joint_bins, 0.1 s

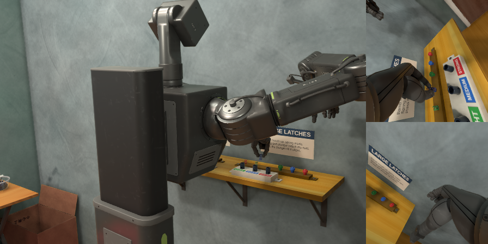R joints 124 55 -111 113 -101 69 -120, 534 -216 238, 0 0 -100, 100 0 0, 81, tips 13 -10 103, 18 89 104, 3 90 105, -11 90 102, -24 88 86. L joints 97 28 -110 109 50 -50 38, 526 5 75, 29 19 -94, -55 83 0, 1, tips 12 -29 104, 13 -48 106, 5 -37 56, -9 -35 50, -18 -34 46. Torso joints 630. Camera -734 -759 504, 72 66 -20, 67 -74 -3

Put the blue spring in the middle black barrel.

128 128 128 128 128 128 128 255 128 128 128 128 128 128 128 128 128 128 128 128 128 128 128 126 129 128 132 124 125 131 0 128 128 128 128 128 128 128 128 128 128 128 128 128 128 128 128
